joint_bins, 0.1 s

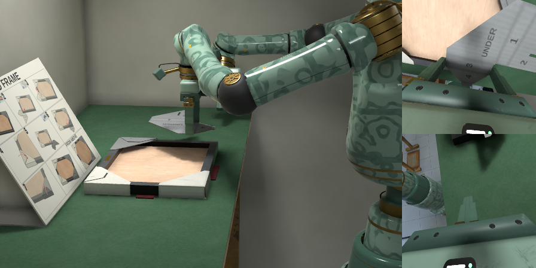R joints 70 30 -62 57 135 -100 126, 565 -161 65, -16 63 -76, 97 24 0, 0. L joints 68 24 -58 87 112 -135 117, 525 146 95, 0 0 -100, 26 -96 0, 101. Torso joints 336. Base. Camera -122 1662 570, 36 -88 -29, -93 -38 0

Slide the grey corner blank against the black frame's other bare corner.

131 124 129 116 130 124 123 0 130 117 124 127 128 126 139 216 128 128 128 128
